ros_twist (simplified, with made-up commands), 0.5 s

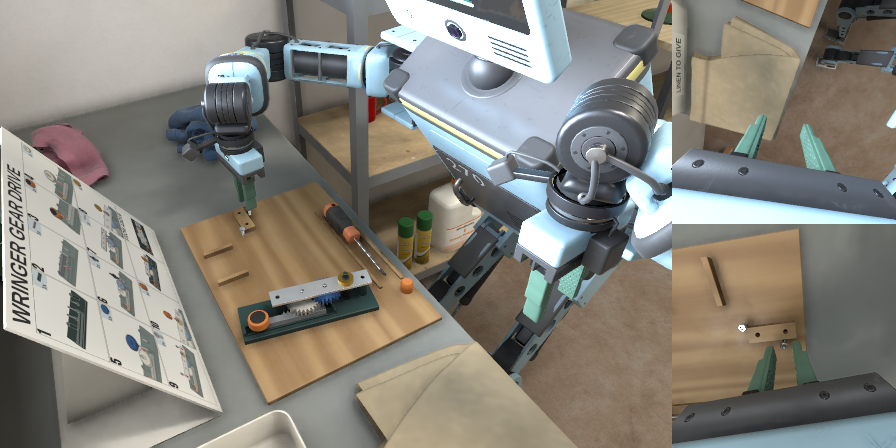R 469 -292 850, 0 0 -100, 1 -100 0, 24. L 364 311 1027, 0 0 -100, -100 0 0, 48. Base. Camera 766 516 1466, -41 -66 -64, -83 56 -4

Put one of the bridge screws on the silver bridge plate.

right_twist: {linear: {x: 0.000, y: 0.001, z: -0.030}, angular: {x: 0.00, y: 0.00, z: 0.00}}
right_gripper: {position: 0.024}
left_twist: {linear: {x: 0.000, y: 0.000, z: 0.000}, angular: {x: 0.00, y: 0.00, z: 0.00}}
left_gripper: {position: 0.048}
cmd_vel: {linear: {x: 0.000, y: 0.000}, angular: {z: 0.000}}
